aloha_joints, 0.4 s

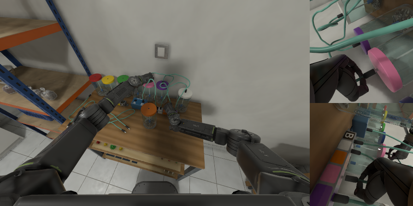R joints 46 30 -86 83 -37 -51 42, 619 -120 77, 77 -46 -45, 59 78 20, 0, tips 15 30 90, 16 44 92, 5 38 53, -9 36 47, -18 35 43. L joints 62 10 -59 42 106 -15 -134, 785 43 221, 95 1 -31, -2 100 -1, 0, tips 15 -31 90, 16 -44 91, 6 -39 52, -9 -36 47, -18 -36 43. Torso joints 854. Base. Head 0 49. Camera 131 0 672, 66 0 -75, 0 -100 0
[1.079, 0.177, -1.025, 0.727, 1.846, -0.257, -2.330, 0.00, 0.015, -0.031, 0.090, 0.016, -0.044, 0.091, 0.006, -0.039, 0.052, -0.009, -0.036, 0.047, -0.018, -0.036, 0.043, 0.800, 0.517, -1.493, 1.451, -0.637, -0.885, 0.741, 0.00, 0.015, 0.030, 0.090, 0.016, 0.044, 0.092, 0.005, 0.038, 0.053, -0.009, 0.036, 0.047, -0.018, 0.035, 0.043, 0.854, 0.000, 0.000, 0.000, -0.001, 0.849]

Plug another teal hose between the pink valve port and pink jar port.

[1.066, 0.136, -0.949, 0.657, 1.884, -0.291, -2.450, 0.00, 0.019, -0.058, 0.068, 0.023, -0.019, 0.067, 0.006, -0.038, 0.052, -0.009, -0.036, 0.047, -0.018, -0.036, 0.043, 0.796, 0.516, -1.505, 1.431, -0.656, -0.877, 0.770, 0.00, 0.019, 0.054, 0.073, 0.022, 0.022, 0.072, 0.005, 0.038, 0.053, -0.009, 0.035, 0.047, -0.018, 0.035, 0.043, 0.853, 0.000, 0.000, 0.000, 0.001, 0.848]
